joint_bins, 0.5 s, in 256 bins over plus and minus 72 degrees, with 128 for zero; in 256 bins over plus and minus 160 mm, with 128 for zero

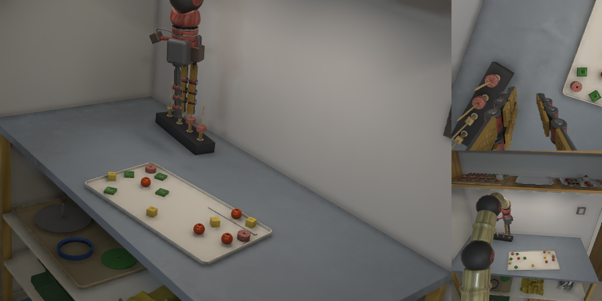R joints -16 36 15 66 -2 60 67, 741 199 135, 5 -2 -100, -76 -65 -3, 32. Torso joints 29. Base. Camera 134 -1196 691, 43 81 -40, 90 -42 12

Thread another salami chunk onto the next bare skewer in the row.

143 118 135 141 125 115 111 62 128 128 128 128
